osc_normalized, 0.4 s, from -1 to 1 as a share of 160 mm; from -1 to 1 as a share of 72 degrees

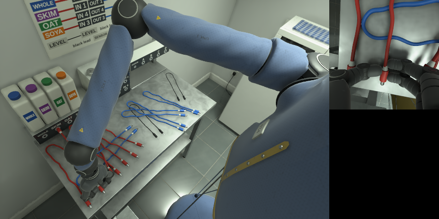R 600 208 3, -1 1 -100, -13 -99 -1, 8, tips 0 -15 157, 15 14 159, -15 16 160. Base. Camera 303 347 898, 22 -60 -77, -89 -45 10

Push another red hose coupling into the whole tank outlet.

[0.139, -0.021, 0.233, 0.037, 0.101, -0.231, 1.00, 0.000, 0.000, 0.000, 0.000, 0.000, 0.000, 0.000, 0.000, 0.000, 0.000, 0.000, 0.000]
